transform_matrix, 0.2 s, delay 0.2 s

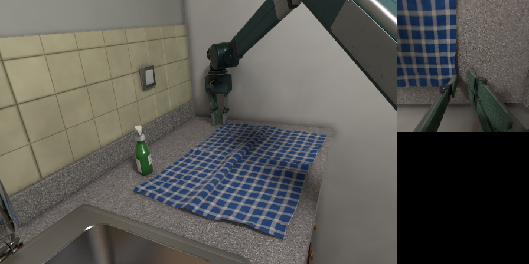R 1060 -336 32, 0 0 -100, 91 42 0, 30. Camera 89 418 454, 78 -50 -36, -56 -82 -8
matrix: -0.424 0.906 -0.002 1.060 0.906 0.424 -0.002 -0.336 -0.001 -0.003 -1.000 0.032; gripper: 0.030

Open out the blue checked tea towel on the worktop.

matrix: -0.424 0.906 -0.003 1.044 0.906 0.424 -0.002 -0.342 0.000 -0.004 -1.000 0.067; gripper: 0.060
